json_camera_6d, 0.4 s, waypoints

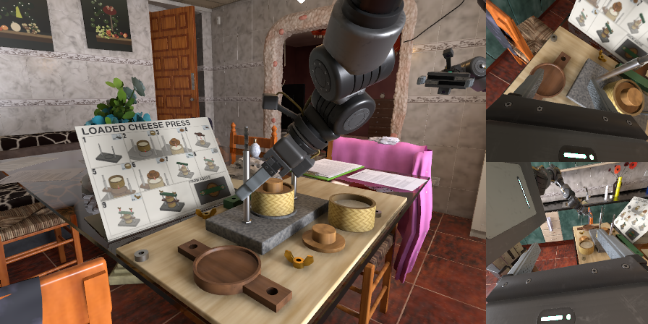R 603 -241 852, -65 28 -71, -76 -24 61, 110. L 17 40 527, -66 62 42, 35 -25 90, 86. Base. Camera 337, -1 -97 -23
{"right": {"position": [0.603, -0.241, 0.852], "rotation": [0.001, -0.931, -0.364, -0.760, -0.238, 0.605], "gripper": 0.110}, "left": {"position": [0.017, 0.040, 0.527], "rotation": [-0.669, -0.741, 0.057, 0.350, -0.247, 0.904], "gripper": 0.086}, "base": [0.000, 0.000, 0.000]}

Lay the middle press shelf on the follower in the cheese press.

{"right": {"position": [0.602, -0.241, 0.852], "rotation": [0.001, -0.931, -0.364, -0.760, -0.238, 0.605], "gripper": 0.110}, "left": {"position": [-0.005, 0.108, 0.515], "rotation": [-0.737, -0.665, -0.117, 0.061, -0.238, 0.969], "gripper": 0.086}, "base": [0.000, 0.000, 0.000]}
